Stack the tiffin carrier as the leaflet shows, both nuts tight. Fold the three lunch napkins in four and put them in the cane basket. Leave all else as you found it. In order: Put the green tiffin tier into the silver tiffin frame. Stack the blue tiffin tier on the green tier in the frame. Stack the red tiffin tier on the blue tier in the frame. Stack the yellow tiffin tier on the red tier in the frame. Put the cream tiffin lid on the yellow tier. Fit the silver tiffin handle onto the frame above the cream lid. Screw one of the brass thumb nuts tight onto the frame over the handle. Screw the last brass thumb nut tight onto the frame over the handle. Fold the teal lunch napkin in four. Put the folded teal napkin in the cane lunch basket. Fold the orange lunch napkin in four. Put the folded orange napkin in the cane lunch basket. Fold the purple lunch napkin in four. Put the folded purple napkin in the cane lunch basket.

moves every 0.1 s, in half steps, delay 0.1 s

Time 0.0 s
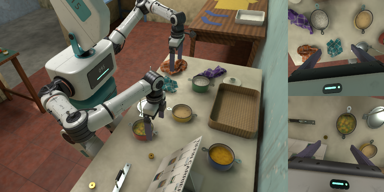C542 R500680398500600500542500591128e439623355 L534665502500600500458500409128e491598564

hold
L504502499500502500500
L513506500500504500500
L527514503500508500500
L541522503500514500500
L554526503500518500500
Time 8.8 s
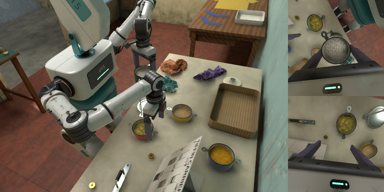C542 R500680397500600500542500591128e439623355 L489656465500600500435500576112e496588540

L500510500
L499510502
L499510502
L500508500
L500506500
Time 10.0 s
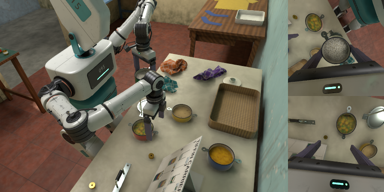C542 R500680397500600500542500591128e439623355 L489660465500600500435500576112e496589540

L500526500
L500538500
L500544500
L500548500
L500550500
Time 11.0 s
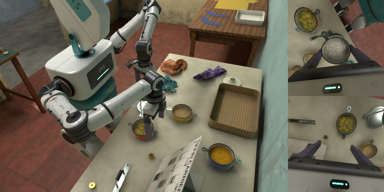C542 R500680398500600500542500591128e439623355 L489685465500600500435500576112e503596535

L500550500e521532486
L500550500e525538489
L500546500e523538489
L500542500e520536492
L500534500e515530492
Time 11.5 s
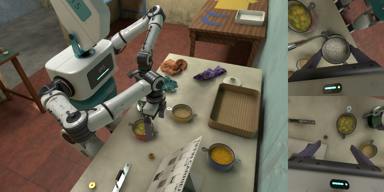C542 R500680397500600500542500591128e439623355 L489699465500600500435500576112e510606532

L500524500e510522495
L500514500e506514496
L500510500e504510499
L500506500
L500502500
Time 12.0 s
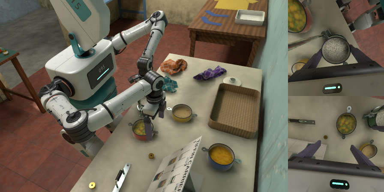C542 R500680397500600500542500591128e439623355 L489705465500600500435500576112e512610531

hold
hold
L500504500500500500516
hold
hold
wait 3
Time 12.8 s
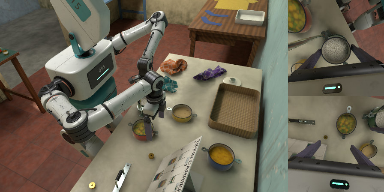C542 R500680397500600500542500591128e439623355 L489706465500600500435500576128e512610531

hold
hold
L500490500
L500476500
L500458500
L500442500
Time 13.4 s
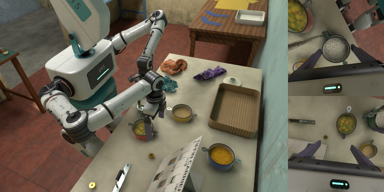C542 R500680397500600500542500591128e439623355 L489701465500600500435500576128e510608533

L500428500e485476520
L499422502e483476520
L497422501e482472517
L500420500e481472513
L500420500e482474511
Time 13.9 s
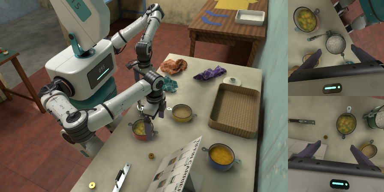C542 R500680397500600500542500591128e439623355 L489677465500600500435500576128e505600538

L500422500e480474508
L500422500e481476506
L500420500e482476503
L500420500e483476501
L502424501e483478501
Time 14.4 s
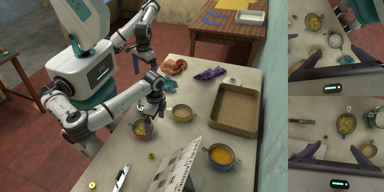C542 R500680397500600500542500591128e439623355 L489657465500600500435500576128e500593540

R504500499500498500500 L511436506500494500500
R510500501500496500500 L519448513500490500500
R520498503500492500500 L534468526500482500500
R528498503500488500500 L546488534500474500500
R537498504500486500500 L554500539500470500500
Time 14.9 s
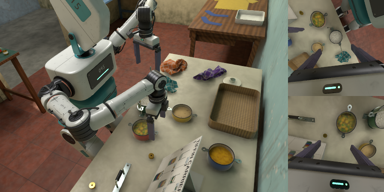C542 R504679398500600500537500593128e442623358 L496645471500600499425500566128e497591545

R543498504500484500500 L558504542503470499500
R549498504500480500500 L561504544503468499500e502522532
R553496505500478500500 L559506543500468500500e504524531
R553496505499478497500 L559508543500468500500e501520530
R551496504499480497500 L559506543501468498500e497518527
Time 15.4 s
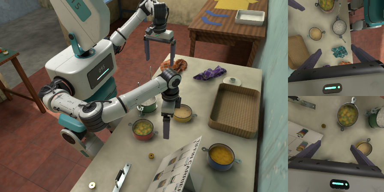C542 R518679399499600500518500598128e451623368 L513646483499600500409500541128e497597554

R550498502501482498500 L559504543501470498500
R547498503500482500500 L558504542500470500500
R540496505498484499500 L554504539501470498500
R532496504499488497500 L547504535501474498500
R523498501499492497500 L532502523500482500500
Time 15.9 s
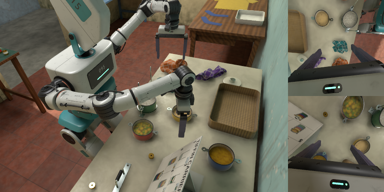C542 R529678400499600500503500600128e458623381 L528647494500600499401500513128e496601559

R515500499501494498500 L519502513500490500500
L510502508503496499500
hold
hold
hold
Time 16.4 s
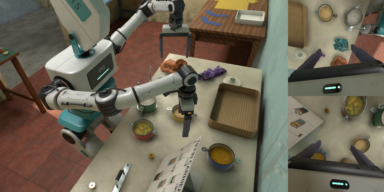C542 R531678400500600501500499600128e459623383 L530648496500600500400500509128e496601559

hold
R499500497 B500500501
L499500502 B500500502
R499500497 L499500504 B500500503
R497500497500502500500 L499500504500498500500 B500500505
R496500494 L499500504 B500500506
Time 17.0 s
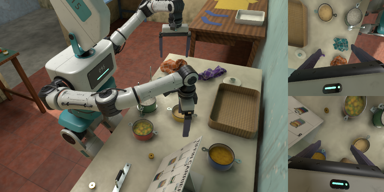C542 R532678401500600500500500600128e460623382 L530648498500600500400500507128e495601561

R496498492500502500500 L498500506 B500500507
R495498490 B500500508
R494500487500502500500 L501500504500498500500 B500500509
R492500485500504500500 L499500504 B500500509
R491500484500504500500 L499500504 B500500510
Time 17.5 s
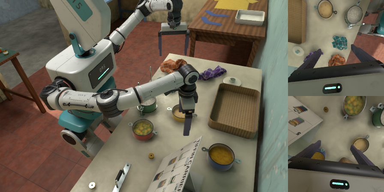C542 R532678402500600500499500600128e461623381 L529648503500600500400500503128e492602565

R489500482499504502500 L499500504 B500500512
R489500482499504502500 L499500504 B500500513
R488500479500504500500 L499500504500498500500 B500500514
R487500477500506500500 L499500504 B500500515
R487500475500506500500 L499500504 B500500516
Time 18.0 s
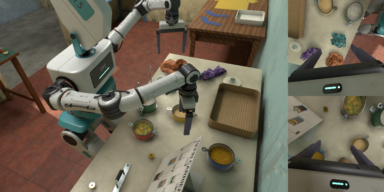C542 R533678403500600500498500600128e463623378 L527648510500600500400500497128e486602570

R485500474500506500500 L499500504 B500500516
R484500472500506500500 L499500504 B500500517
R483500469500506500500 L499500504500498500500 B500500518
R483500469500508500500 L499500504 B500500519
R481500468500508500500 L499500504 B500500520
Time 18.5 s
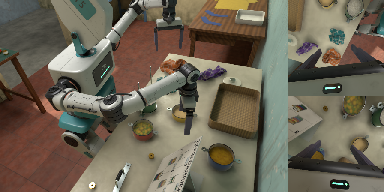C542 R533678404500600500498500600128e465624374 L523648520500600500401500489128e479602576

R480500466500508500500 B500500520
R480500464500508500500 L499500502 B500500521
R480500464500508500500 L499500502 B500500521
R478500463499508502500 L499500504 B500500522
R477500461499508502500 B500500522
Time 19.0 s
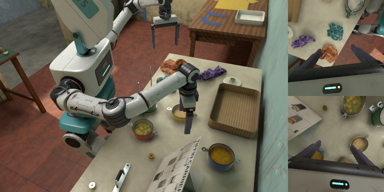C542 R533678404500600500497500600128e468624369 L519648530500600500402500481128e470603583

R477500461500508500500 L499500502500498500500 B500500523
R478500459500510500500 B500500523
R478500459500510500500 L499500502 B500500524
R476500458499508502500 L499500502 B500500524
R476500458499510502500 B500500524
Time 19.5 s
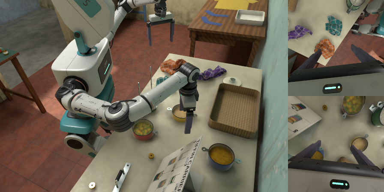C542 R534678404500600500497500600128e471625365 L513648541500600500404500471128e459603589

R477500456500510500500 B500500524
R475500456500510500500 B500500524
R475500456500510500500e468496464 B500500524
R477500456500510500500 L499500502 B500500524
R477500456499510502500 B500500525
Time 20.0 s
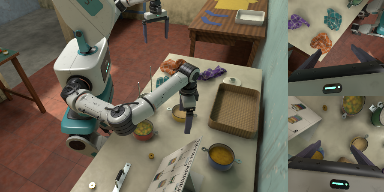C542 R534678404501600500497500600128e473625362 L505648552500600500408500461128e448603593

R475500456499510502500 B500500525
R475500456500508500500 B500500524
R475500456500510500500 B500500524
R477500456500510500500 L501500498 B500500524
R477500456500510500500 B500500523
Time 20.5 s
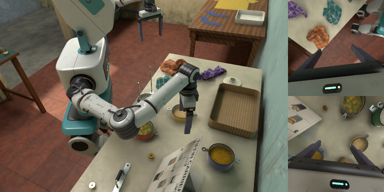C542 R533678404501600500497500600128e475627359 L497648561500600500412500453128e436603597

R477500456499510502500 B500500523
R476500458499510502500 L501500498 B500500523
R475500460500508500500 B500500522
R476500458500508500500 B500500522
R478500459500510500500 L501500498 B500500521
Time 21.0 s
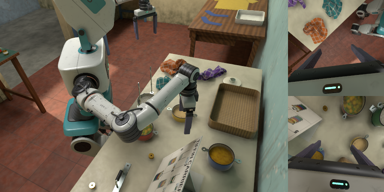C542 R533678404500600500497500600128e477629357 L490648568500600500416500446128e425603599

R479500461500510500500 L503500499 B500500521
R479500461499508502500 L503500499500502500500 B500500520
R479500461499508502500 B500500519
R478500463500508500500 L503500499 B500500518
R480500466500508500500 L503500497 B500500518
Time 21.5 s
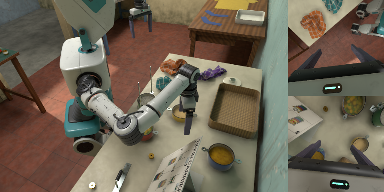C542 R533678403500600500498500600128e478631356 L483648574500600500420500441128e416602600

R482500466500508500500 B500500518
R481500468500506500500 L503500499 B500500517
R483500469500506500500 L503500499 B500500515
R483500469500508500500 L503498497500502500500 B500500514
R484500472499508502500 L503500497 B500500514
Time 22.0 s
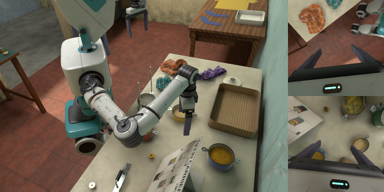C542 R532678402501600500499500600128e478633355 L477648578500600500423500436128e409602601

R485500474499506502500 L503500499 B500500513
R485500476500504500500 L503500499 B500500512
R485500476500504500500 L503500497 B500500510
R488500479500506500500 L503500497500502500500e506506502 B500500509
R489500482 L505500497 B500500509
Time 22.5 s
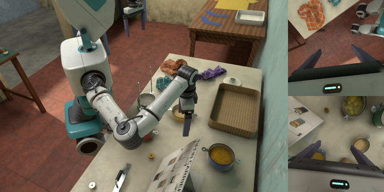C542 R531678401500600500500500600128e477635354 L473648581500600500425500433128e404602601

R491500484500504500500 B500500508
R492500485 L503500499 B500500506
R492500485500504500500 L503500497 B500500505
R494500487 L505500497500502500500 B500500504
R494500492 B500500503
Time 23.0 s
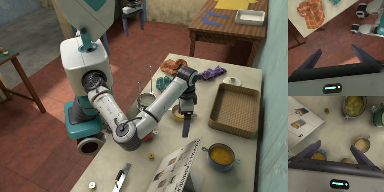C542 R531678400500600500501500600128e477636354 L472648582500600500426500432128e402602600

R494500492499502502500 L503500497 B500500502
R496500492 L503500497
R497500495 L505500497
hold
R498500499
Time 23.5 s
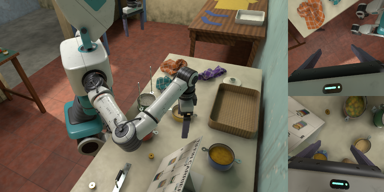C542 R530678398500600500501500600128e476636354 L472648582500600500426500432128e402602600

R499500497 L501500498500502500500
hold
hold
hold
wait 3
Re496492499 Le500500500
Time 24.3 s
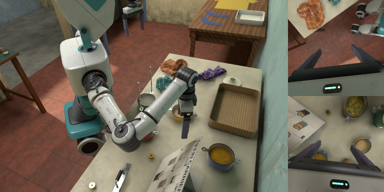C542 R530678398500600500501500600128e476636354 L472648581500600500426500433128e403602600

hold
hold
hold
Re496490499 Le500500500
hold
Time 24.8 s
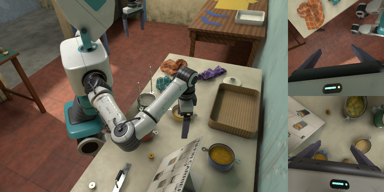C542 R530678398500600500501500600128e475634353 L472648581500600500426500433128e403602600

hold
Re496492501
hold
Re496492501
Re494488500
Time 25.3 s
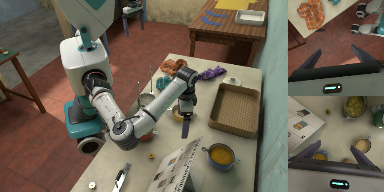C542 R530678398500600500501500600128e475632353 L472648581500600500426500433128e402601600

hold
Re494490498
hold
hold
hold
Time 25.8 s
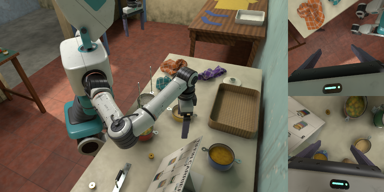C542 R530678398500600500501500600128e474630353 L472648581500600500426500433128e403602600

hold
R506502496500504500500
R513502492500510500500
R523506487500516500500
R534508482500522500500e512490508
R541510478500528500500e514494509
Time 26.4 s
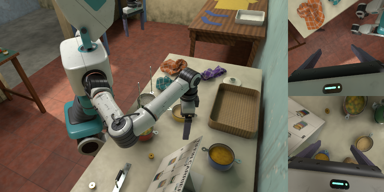C542 R534679396499600500511500599128e475628354 L472648581500600500426500433128e403602600

R544510477498530499500e514494509
R544510477499530497500e519490513
R546512475501532498500e517490512
R546512475501532498500e522490516
R547512473498532499500e522496516
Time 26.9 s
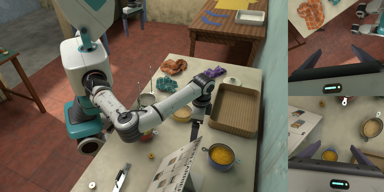C542 R546682389499600500539500592128e480626358 L472648581500600500426500433128e402602600

R549516472498532499500e527498520
R551522468501530498500e527500520
R554528465501530498500e528500522
R558534460499530497500e535500528
R556536459499528497500e537510529
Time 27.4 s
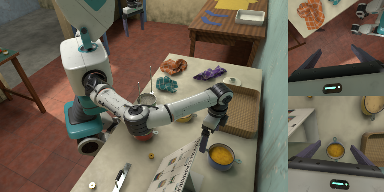C542 R561688381499600500565500576128e489625365 L472648581500600500426500433128e402602600

R548534463501524498500e536508531
R534524473500518500500e527504528
R522512484498510499500
R511506493
hold
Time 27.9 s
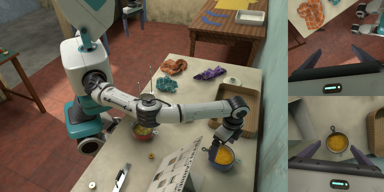C542 R571695373499600500577500564128e496627371 L472648581500600500426500433128e402602600

hold
hold
R502504501
R501510503
R503518505
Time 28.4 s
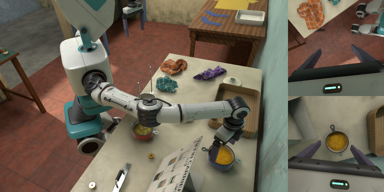C542 R571695373500600500577500564128e496627371 L472648581500600500426500433128e403602600

R503526505
R503532505
R503536503
R501536503
R500532500
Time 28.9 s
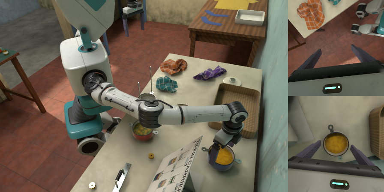C542 R572704375500600500577500564128e497630372 L472648581500600500426500433128e403602600

R500522500
R500512500
R500506500
hold
hold
